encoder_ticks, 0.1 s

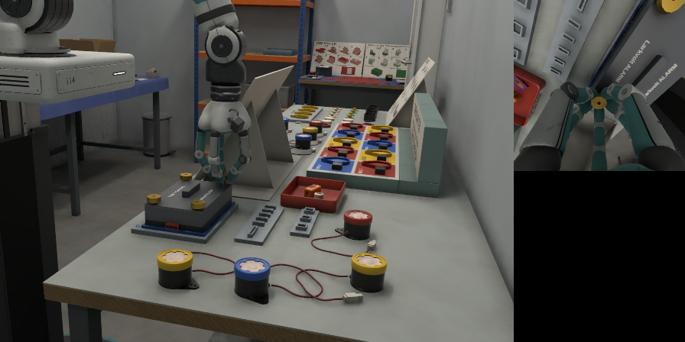R joints -5 29 129 -1 22 -152, 452 31 880, 0 0 -100, -92 39 0, 20, tips 0 -19 146, 17 -6 146, 10 14 146, -10 14 146, -17 -6 146. Torso joints 734. Base. Camera 758 -904 1168, -24 93 -28, 97 26 4
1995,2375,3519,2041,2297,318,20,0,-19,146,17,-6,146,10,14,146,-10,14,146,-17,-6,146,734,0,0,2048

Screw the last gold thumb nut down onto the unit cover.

1999,2376,3517,2041,2298,314,5,0,-13,143,8,-4,141,5,6,141,-6,9,142,-8,-5,142,734,0,0,2048
